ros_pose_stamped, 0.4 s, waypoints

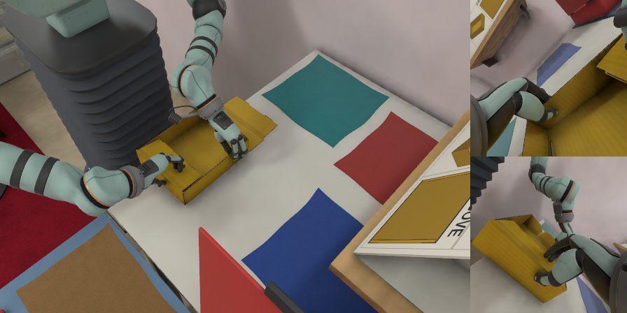R 475 -116 59, 0 37 -93, 2 93 37, 33, tips 13 17 105, 18 62 106, 4 63 105. L 531 35 42, 22 1 -98, -97 -8 -22, 1, tips 13 -33 104, 18 -46 106, 4 -48 106. Base. Camera 915 -334 780, -42 41 -81, 71 71 -1
right_pose: {position: {x: 0.4748, y: -0.1157, z: 0.0594}, orientation: {x: -0.008, y: -0.982, z: -0.188, w: 0.001}}
right_gripper: {position: 0.0331}
right_thumb: {thumb_x: 0.0129, thumb_y: 0.0168, thumb_z: 0.1048}
right_index: {index_x: 0.0176, index_y: 0.0621, index_z: 0.1056}
right_middle: {middle_x: 0.0036, middle_y: 0.0629, middle_z: 0.1052}
left_pose: {position: {x: 0.5306, y: 0.0352, z: 0.0424}, orientation: {x: -0.731, y: 0.673, z: -0.080, w: 0.077}}
left_gripper: {position: 0.0013}
left_thumb: {thumb_x: 0.0127, thumb_y: -0.0331, thumb_z: 0.1040}
left_index: {index_x: 0.0178, index_y: -0.0463, index_z: 0.1058}
left_middle: {middle_x: 0.0039, middle_y: -0.0478, middle_z: 0.1056}
base: {forward: 0.0000, left: 0.0000, turn_left: 0.000}

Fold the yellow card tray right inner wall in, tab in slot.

right_pose: {position: {x: 0.4742, y: -0.1168, z: 0.0536}, orientation: {x: -0.009, y: -0.983, z: -0.182, w: 0.003}}
right_gripper: {position: 0.0305}
right_thumb: {thumb_x: 0.0128, thumb_y: 0.0170, thumb_z: 0.1048}
right_index: {index_x: 0.0176, index_y: 0.0619, index_z: 0.1056}
right_middle: {middle_x: 0.0037, middle_y: 0.0579, middle_z: 0.1051}
left_pose: {position: {x: 0.5313, y: 0.0355, z: 0.0414}, orientation: {x: -0.731, y: 0.673, z: -0.079, w: 0.077}}
left_gripper: {position: 0.0261}
left_thumb: {thumb_x: 0.0127, thumb_y: -0.0196, thumb_z: 0.1039}
left_index: {index_x: 0.0178, index_y: -0.0586, index_z: 0.1046}
left_middle: {middle_x: 0.0039, middle_y: -0.0583, middle_z: 0.1053}
